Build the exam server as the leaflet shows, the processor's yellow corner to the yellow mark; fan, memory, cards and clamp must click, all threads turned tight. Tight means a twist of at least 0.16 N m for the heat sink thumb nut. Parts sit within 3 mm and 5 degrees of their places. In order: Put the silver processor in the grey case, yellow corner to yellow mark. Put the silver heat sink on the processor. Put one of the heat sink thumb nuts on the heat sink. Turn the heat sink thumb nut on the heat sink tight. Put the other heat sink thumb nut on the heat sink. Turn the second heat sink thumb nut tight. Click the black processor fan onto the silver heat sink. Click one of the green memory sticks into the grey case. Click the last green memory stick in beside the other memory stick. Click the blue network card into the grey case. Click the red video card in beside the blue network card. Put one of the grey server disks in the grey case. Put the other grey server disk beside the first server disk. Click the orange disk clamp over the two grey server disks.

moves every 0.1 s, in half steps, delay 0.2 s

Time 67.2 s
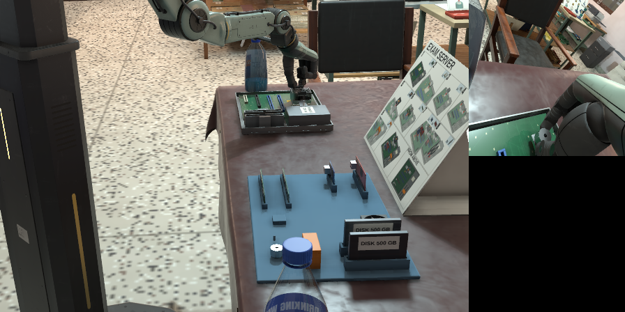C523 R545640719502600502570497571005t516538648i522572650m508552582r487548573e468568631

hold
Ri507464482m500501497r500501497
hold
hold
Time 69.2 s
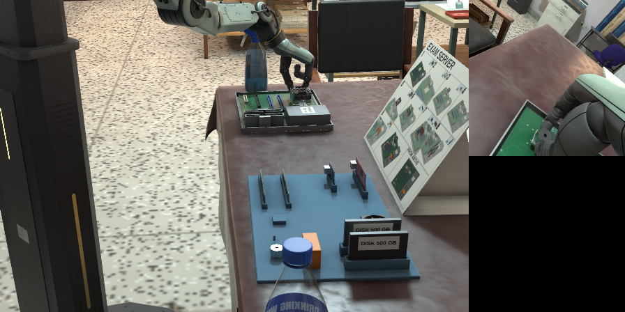C523 R545640718503600500600497505006t517538648i521572649m508554576r487552567e466561644

Rt508528490i504476490
R500498500t502507498i501494498
R500498500500502500500t500499500i500501500
hold
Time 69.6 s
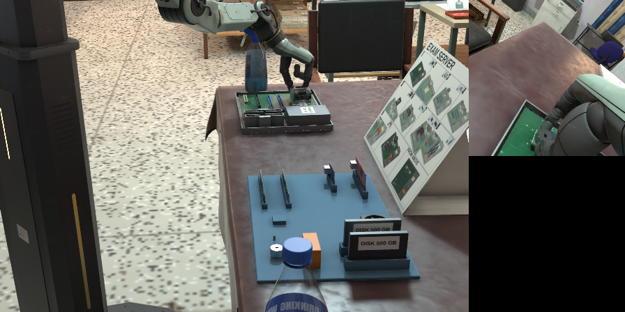C523 R545640719503600500600497504007t517537648i521573650m508554576r487552567e466561644

Rt501500500i500501500
R500500500500496500500t501500500
R500500500500484500500t501498500i500503500
R498500496500474500500t502495500i499506500m500499505r500498504
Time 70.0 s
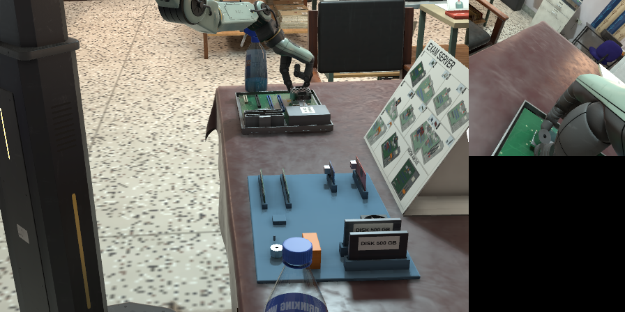C523 R545639719503600500600497507011t516535649i521574650m508554576r487552567e466561644

R483500479500480500500t503496499r500499506
R469500464t502499500i499503500m500497506r500499506
R464502471m500500507r500499507
R467502488i500496500
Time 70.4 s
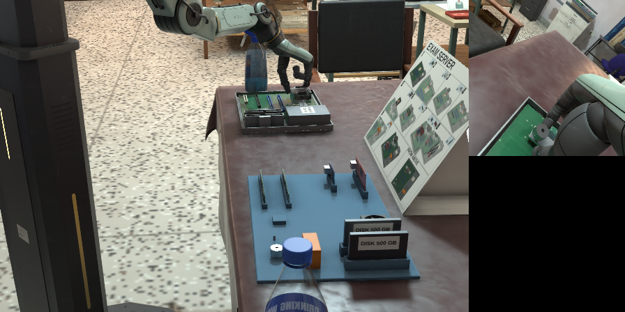C523 R542639714503600501598497518018t519531648i520583650m508552581r487550573e462568635

R471502507m500502504r500498505
R477502520i500496500m500500503
R487502534i501494499m500500503
R496502548
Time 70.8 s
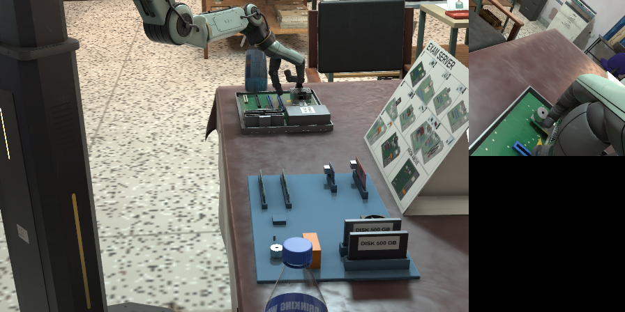C523 R536639713503600500599497517015t519532649i520580650m508552588r487548580e458571633

R513502552
R529506536i499506501
R537502510i499507501
R530496491
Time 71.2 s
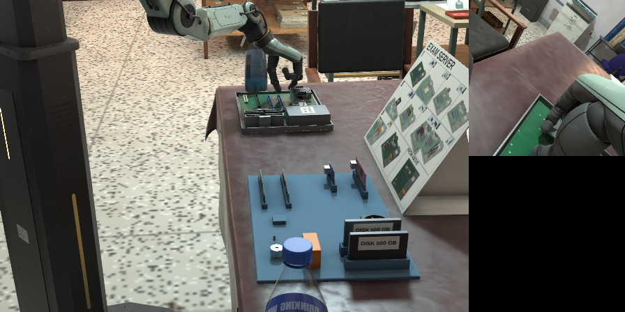C523 R539640722503600500598497518014t519532649i521576649m508552589r487548580e462565641

R517496478
R507500471i499502501
R510502485
R516502501500498500500i499497500
